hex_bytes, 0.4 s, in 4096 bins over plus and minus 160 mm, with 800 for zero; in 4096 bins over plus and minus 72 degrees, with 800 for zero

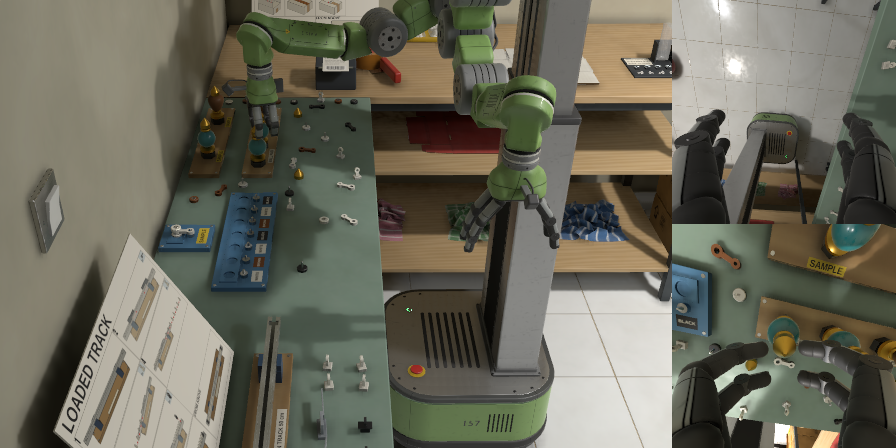R -181 917 1773, 0 100 1, -25 -1 97, 29, tips 18 -23 131, 18 22 131, -18 22 131, -18 -22 130. L 295 807 1162, 0 100 0, -100 0 -7, 126, tips 18 74 147, 18 -74 147, -18 -74 147, -18 74 147. Base. Camera 1016, 0 56 83, 100 1 0

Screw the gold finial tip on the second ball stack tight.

800800800800800800DC68008268008007EC8018007B7800800852800800800800800800800000800800800800800800800800800800800800800800800
